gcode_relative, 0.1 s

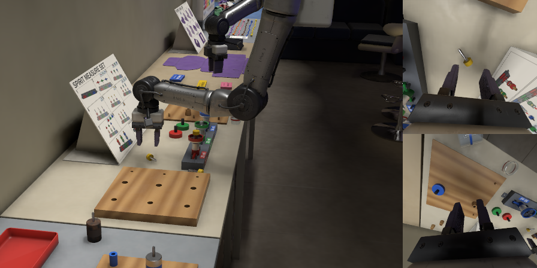R 297 -379 188, 0 0 -100, -58 81 0, 28. L 448 137 68, 0 2 -100, 100 8 0, 44. Base. Camera 57 1659 701, 13 -92 -36, -99 -15 2

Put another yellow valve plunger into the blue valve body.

T2 G91 G1 X0.0 Y0.0 Z0.0 A0.0 B0.0 C-7.7 S44.2
